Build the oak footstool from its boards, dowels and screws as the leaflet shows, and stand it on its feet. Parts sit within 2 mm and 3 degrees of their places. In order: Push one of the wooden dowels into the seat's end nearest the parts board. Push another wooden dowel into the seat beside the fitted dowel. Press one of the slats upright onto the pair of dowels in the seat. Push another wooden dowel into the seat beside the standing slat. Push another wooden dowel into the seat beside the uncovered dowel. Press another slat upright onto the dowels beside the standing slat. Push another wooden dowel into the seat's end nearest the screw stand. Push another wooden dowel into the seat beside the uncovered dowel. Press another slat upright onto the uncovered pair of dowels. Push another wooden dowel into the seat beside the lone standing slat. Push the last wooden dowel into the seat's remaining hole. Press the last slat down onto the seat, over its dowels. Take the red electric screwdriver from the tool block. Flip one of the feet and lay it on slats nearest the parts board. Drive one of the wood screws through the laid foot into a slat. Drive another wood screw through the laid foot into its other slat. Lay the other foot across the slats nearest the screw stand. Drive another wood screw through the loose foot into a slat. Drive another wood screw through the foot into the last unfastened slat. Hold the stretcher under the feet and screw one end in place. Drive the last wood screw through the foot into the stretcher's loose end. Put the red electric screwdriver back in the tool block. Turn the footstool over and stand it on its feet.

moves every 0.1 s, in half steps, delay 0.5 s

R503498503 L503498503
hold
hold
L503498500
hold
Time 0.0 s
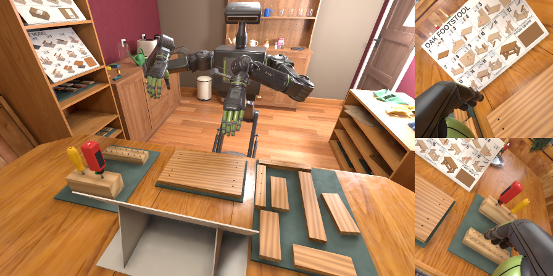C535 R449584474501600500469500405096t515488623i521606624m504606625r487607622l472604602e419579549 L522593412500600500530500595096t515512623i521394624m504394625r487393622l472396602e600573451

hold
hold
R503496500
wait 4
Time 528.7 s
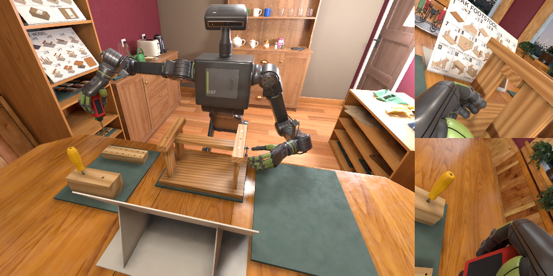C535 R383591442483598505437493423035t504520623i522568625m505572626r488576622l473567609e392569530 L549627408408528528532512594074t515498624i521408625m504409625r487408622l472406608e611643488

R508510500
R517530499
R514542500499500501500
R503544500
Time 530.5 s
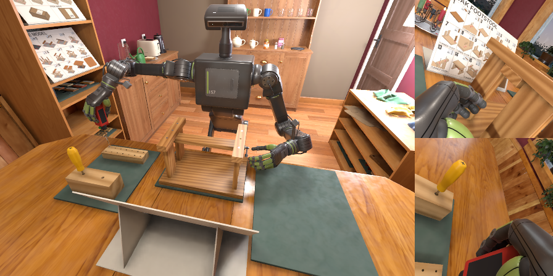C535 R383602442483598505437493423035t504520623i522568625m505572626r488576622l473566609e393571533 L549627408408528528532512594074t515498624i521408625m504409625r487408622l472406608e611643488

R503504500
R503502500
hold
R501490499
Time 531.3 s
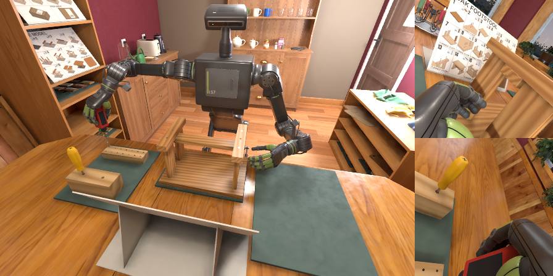C535 R383605442483598505437493423035t504520623i522568625m505572626r488576622l473566609e393572534 L549627408408528528532512594074t515498624i521408625m504409625r487408622l472406608e611643488

R503448500
R503460500
R503480500
hold
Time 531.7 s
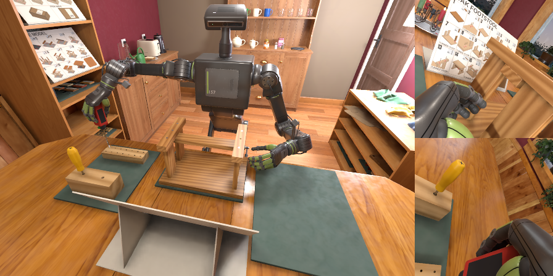C535 R383599442483599505437493423035t504520623i522568625m505572626r488576622l473566609e393571532 L549627408408528528532512594074t515498624i521408625m504409625r487408622l472406608e611643488

hold
R527476492501498501500t503531491i499486496m501491497l499500500
R552456486501494501500
R569442482500490500500
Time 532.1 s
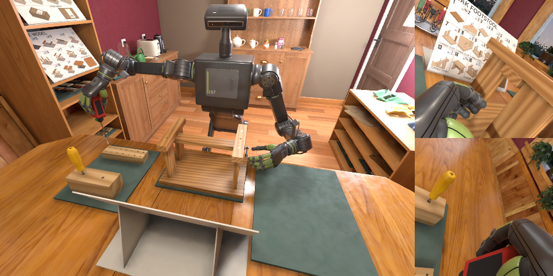C535 R383591442484599505437493423035t504520623i522568625m505572626r488576622l473566609e392569531 L549627408408528528532512594074t515498624i521408625m504409625r487408622l472406608e611643488

R579434480500488500500
R580432479500490500500e501448455
R580432479501490501500e506440453
R580432482501490501500
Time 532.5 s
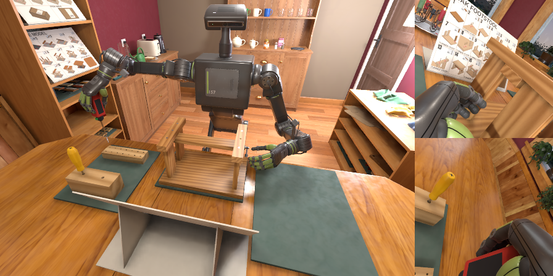C535 R386588441483598505438493422035t504520623i522568625m505572626r488576622l472566609e392567527 L549627408408528528532512594074t515498624i521408625m504409625r487408622l472406608e611643488

R581432480500488500500
R580432479500488500500t504531491m499492498r500496499l501500500
R580432479500490500500
R583434479500490500500
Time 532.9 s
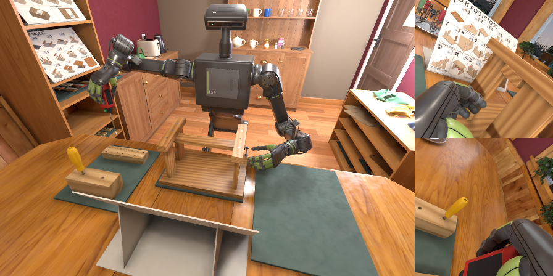C535 R403575437483598503444493417035t503520623i522568625m506572626r488576622l472566609e392556517 L549627408408528528532512594074t515498624i521408625m504409625r487408622l472406608e611643488

R586440479500488500500e535438454
R588448479500486500500e540440455
R593458477500484500500e542446452
R595472474500484500500e544454450
